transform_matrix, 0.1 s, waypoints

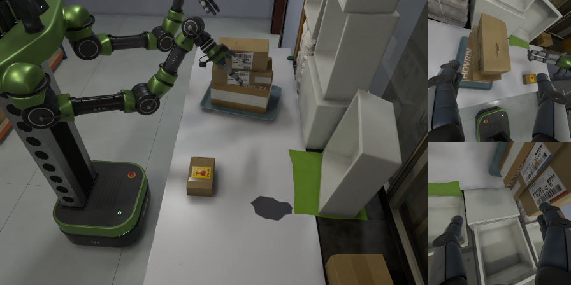R 761 73 1106, 61 34 -71, -29 94 19, 126, tips 0 -75 146, 12 75 146, -12 74 146. L 641 366 1204, 61 -43 -67, -18 -89 41, 126, tips 0 75 145, 12 -74 147, -12 -74 147. Camera 777 -1038 1845, -6 68 -73, 100 8 -1
right matrix: -0.733 -0.291 0.614 0.761 -0.090 0.937 0.337 0.073 -0.674 0.192 -0.714 1.106; gripper: 0.126; thumb: 0.000 -0.075 0.146; index: 0.012 0.075 0.146; middle: -0.012 0.074 0.146
left matrix: 0.771 -0.178 0.612 0.641 0.133 -0.894 -0.427 0.366 0.623 0.411 -0.666 1.204; gripper: 0.126; thumb: 0.000 0.075 0.145; index: 0.012 -0.074 0.147; middle: -0.012 -0.074 0.147

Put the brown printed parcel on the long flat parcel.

right matrix: -0.738 -0.287 0.611 0.760 -0.085 0.938 0.337 0.073 -0.670 0.197 -0.716 1.106; middle: -0.012 0.075 0.146
left matrix: 0.773 -0.180 0.609 0.640 0.132 -0.893 -0.431 0.366 0.621 0.413 -0.666 1.205; index: 0.012 -0.073 0.147; middle: -0.012 -0.073 0.147
